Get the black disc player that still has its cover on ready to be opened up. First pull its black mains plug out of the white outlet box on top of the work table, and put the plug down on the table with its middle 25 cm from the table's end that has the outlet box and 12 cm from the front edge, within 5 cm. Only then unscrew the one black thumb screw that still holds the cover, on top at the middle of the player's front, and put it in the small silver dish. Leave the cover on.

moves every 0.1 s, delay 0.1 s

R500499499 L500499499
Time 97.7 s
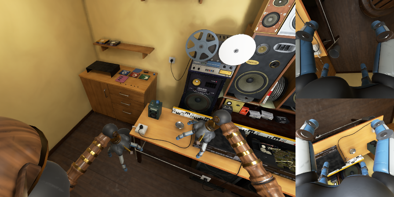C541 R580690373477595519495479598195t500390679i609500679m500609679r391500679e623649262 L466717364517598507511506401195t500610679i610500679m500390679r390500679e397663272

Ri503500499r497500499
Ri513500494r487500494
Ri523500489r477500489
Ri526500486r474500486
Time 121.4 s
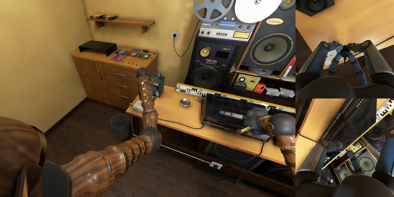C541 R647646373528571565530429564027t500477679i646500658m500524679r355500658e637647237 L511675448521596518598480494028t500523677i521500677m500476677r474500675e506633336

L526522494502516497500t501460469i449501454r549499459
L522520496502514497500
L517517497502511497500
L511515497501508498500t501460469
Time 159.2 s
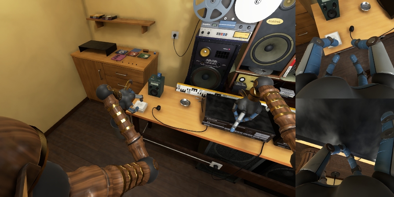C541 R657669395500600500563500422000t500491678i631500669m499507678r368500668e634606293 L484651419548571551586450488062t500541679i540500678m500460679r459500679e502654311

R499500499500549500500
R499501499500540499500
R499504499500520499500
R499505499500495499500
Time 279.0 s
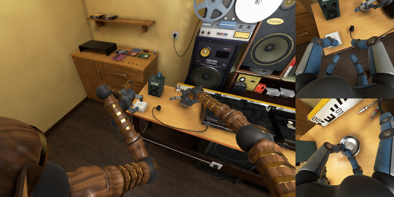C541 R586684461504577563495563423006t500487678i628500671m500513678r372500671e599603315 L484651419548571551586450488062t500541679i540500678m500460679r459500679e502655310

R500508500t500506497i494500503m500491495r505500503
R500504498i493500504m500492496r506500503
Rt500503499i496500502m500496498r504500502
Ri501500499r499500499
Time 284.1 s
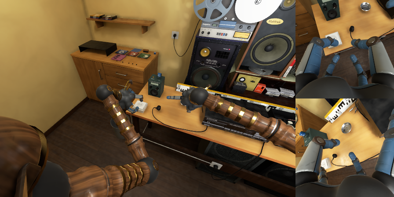C541 R573645417514571569486571431049t500465679i646500658m500534679r363500665e637597294 L484651419548571552586450488062t500541679i540500678m500460679r459500679e502655310

Rr495500496
Rr495500496
Rr495500496
Rr495500496
hold
hold
Rr498500498
done
